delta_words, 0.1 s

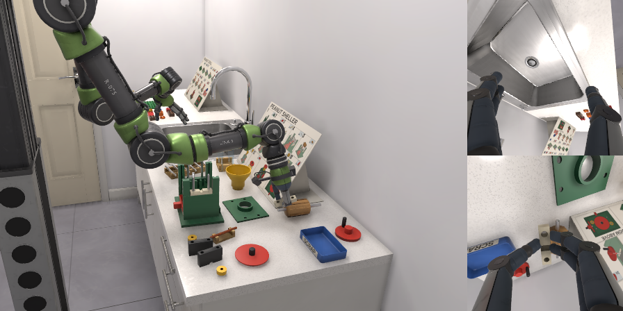R 173 609 1080, 19 92 35, -26 -30 92, 10, tips 0 -14 144, 12 13 146, -12 13 147. L -268 560 1708, 21 91 36, -93 7 36, 126, tips 0 75 145, 12 -74 147, -12 -74 147. Base. Camera 709, 1 39 92, 100 -3 0

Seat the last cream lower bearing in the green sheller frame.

R left 30 up 28 away 15 tipaway 11 cw 22 tipright 1 close 10t500520490i500485494m500484493 L right 0 B500500500
